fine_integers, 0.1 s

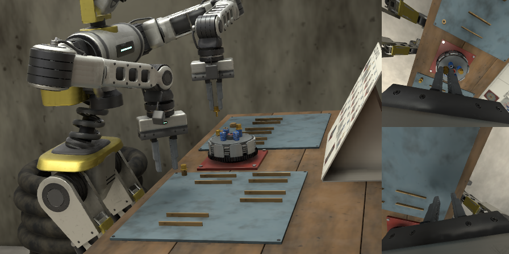R 284 -241 61, 0 0 -100, -86 -51 0, 28. L 341 27 147, 0 0 -100, 98 22 0, 12. Base. Camera 801 -1585 471, -31 93 -22, 95 29 -10
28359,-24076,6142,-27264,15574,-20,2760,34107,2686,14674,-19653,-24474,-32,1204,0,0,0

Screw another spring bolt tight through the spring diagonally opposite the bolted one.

28364,-24073,6194,-27259,15569,-22,2760,35057,1043,15437,-16189,-26905,-37,849,1,-2,0
